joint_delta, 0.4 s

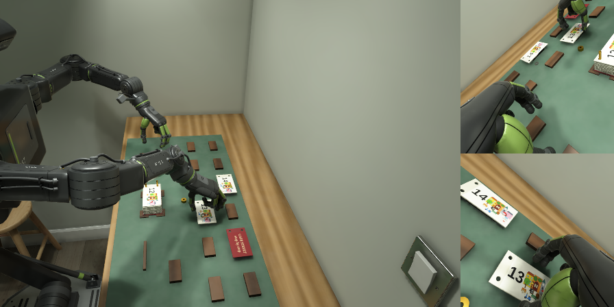R joints 98 22 -116 86 60 -55 80, 598 -76 866, 0 -1 -100, 100 0 0, 60, tips 15 9 124, 24 84 125, 6 84 125, -10 40 66, -21 39 59. L joints 87 76 -90 117 88 -49 18, 438 249 923, -9 -18 -98, -89 45 0, 60, tips 15 -9 124, 24 -84 125, 6 -84 125, -10 -40 66, -21 -39 60. Torso joints 373. Base. Camera 482 -882 1587, 19 82 -53, 98 -19 6

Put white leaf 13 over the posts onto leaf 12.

R489498498498487504508501t500500500i500500500m500500500r500500500l500500499 L500500500500500500500501t500500500i500500500r500500500l501500500 B500500500
